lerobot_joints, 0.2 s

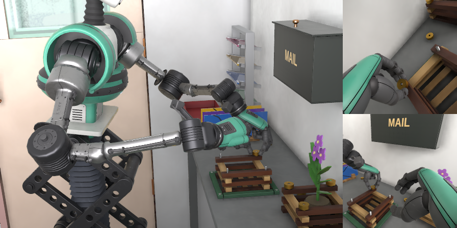R joints -6 54 18 104 118 -59 -30, 454 -297 212, 7 70 -71, 84 34 43, 32, tips 15 23 125, 24 71 126, 6 70 125, -10 40 66, -22 39 59. L joints 54 11 -62 87 16 -80 54, 547 -50 88, 0 1 -100, -99 11 0, 18, tips 15 -30 124, 24 -62 126, 7 -64 125, -10 -41 64, -21 -39 58. Torso joints 249. Base. Camera 402 -1432 641, -8 95 -29, 100 8 -4
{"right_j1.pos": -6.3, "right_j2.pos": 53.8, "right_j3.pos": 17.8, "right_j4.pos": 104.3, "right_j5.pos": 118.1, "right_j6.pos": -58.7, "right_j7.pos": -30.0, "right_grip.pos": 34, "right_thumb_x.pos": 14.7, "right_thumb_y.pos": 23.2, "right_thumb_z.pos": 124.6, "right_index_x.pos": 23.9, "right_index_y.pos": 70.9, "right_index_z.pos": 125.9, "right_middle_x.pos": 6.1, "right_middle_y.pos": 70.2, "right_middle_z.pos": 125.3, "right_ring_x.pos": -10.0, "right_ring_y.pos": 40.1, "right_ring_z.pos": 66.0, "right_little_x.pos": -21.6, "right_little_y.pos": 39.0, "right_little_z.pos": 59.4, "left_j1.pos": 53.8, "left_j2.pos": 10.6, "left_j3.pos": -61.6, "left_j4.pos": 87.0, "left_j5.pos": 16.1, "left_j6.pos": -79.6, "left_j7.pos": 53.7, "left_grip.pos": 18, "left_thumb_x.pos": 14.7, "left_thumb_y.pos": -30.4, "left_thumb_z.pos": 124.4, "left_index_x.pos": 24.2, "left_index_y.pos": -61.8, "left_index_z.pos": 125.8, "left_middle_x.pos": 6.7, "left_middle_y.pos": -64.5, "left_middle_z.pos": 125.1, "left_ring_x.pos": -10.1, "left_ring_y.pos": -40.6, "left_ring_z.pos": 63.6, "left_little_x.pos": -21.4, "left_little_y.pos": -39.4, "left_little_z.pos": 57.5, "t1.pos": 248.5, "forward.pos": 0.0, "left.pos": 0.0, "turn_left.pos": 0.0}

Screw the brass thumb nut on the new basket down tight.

{"right_j1.pos": -6.3, "right_j2.pos": 53.8, "right_j3.pos": 17.8, "right_j4.pos": 104.3, "right_j5.pos": 118.1, "right_j6.pos": -58.6, "right_j7.pos": -30.0, "right_grip.pos": 34, "right_thumb_x.pos": 14.8, "right_thumb_y.pos": 23.2, "right_thumb_z.pos": 124.6, "right_index_x.pos": 23.9, "right_index_y.pos": 71.1, "right_index_z.pos": 125.9, "right_middle_x.pos": 6.0, "right_middle_y.pos": 69.8, "right_middle_z.pos": 125.3, "right_ring_x.pos": -10.0, "right_ring_y.pos": 40.0, "right_ring_z.pos": 65.3, "right_little_x.pos": -21.3, "right_little_y.pos": 38.9, "right_little_z.pos": 59.5, "left_j1.pos": 53.9, "left_j2.pos": 11.5, "left_j3.pos": -61.6, "left_j4.pos": 87.4, "left_j5.pos": 17.7, "left_j6.pos": -77.8, "left_j7.pos": 50.9, "left_grip.pos": 3, "left_thumb_x.pos": 16.7, "left_thumb_y.pos": -42.2, "left_thumb_z.pos": 120.9, "left_index_x.pos": 23.2, "left_index_y.pos": -54.7, "left_index_z.pos": 123.8, "left_middle_x.pos": 6.1, "left_middle_y.pos": -59.4, "left_middle_z.pos": 123.4, "left_ring_x.pos": -10.1, "left_ring_y.pos": -40.6, "left_ring_z.pos": 60.7, "left_little_x.pos": -21.2, "left_little_y.pos": -39.4, "left_little_z.pos": 56.3, "t1.pos": 248.5, "forward.pos": -0.1, "left.pos": -0.1, "turn_left.pos": 0.0}
